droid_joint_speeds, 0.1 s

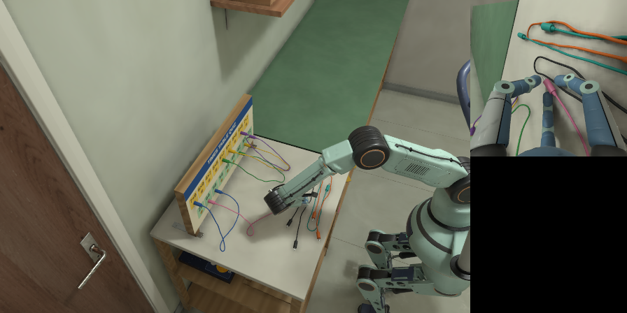R joints -27 48 79 -42 83 -31, 462 87 19, -13 -75 -64, 11 63 -77, 26, tips 0 -22 147, 18 9 146, -19 9 146. Torso joints 193. Base. Camera 259 963 1198, 33 -59 -73, -90 -43 -6

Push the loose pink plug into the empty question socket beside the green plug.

[0.00, 0.00, 0.00, 0.00, 0.00, 0.00, 0.78, 0.000, 0.000, 0.000, 0.016, -0.001, -0.002, -0.002, 0.013, 0.007, 0.000, 0.000, 0.000, 0.00]
